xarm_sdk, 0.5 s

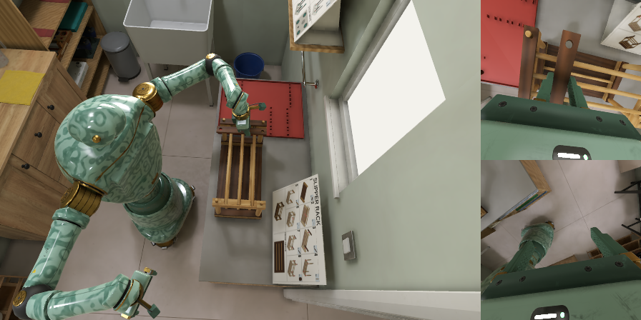R 404 -423 310, 0 0 -100, 0 -100 0, 110. L 507 293 284, 24 8 -97, 30 -95 0, 29. Base. Camera 660 -317 1297, -12 41 -90, 94 35 3
right.set_servo_cartesian([403.7, -423.4, 309.9, -179.9, 0.2, 0.0])
right.set_gripper_position(850)
left.set_servo_cartesian([506.9, 292.8, 284.4, -179.9, -14.3, 17.4])
left.set_gripper_position(222)
base.move(0.0, 0.0, 0.0)

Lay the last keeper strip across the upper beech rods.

right.set_servo_cartesian([403.5, -423.7, 309.8, -179.9, 0.1, 0.0])
left.set_servo_cartesian([548.2, 168.2, 284.5, -180.2, -14.5, 17.4])
left.set_gripper_position(0)
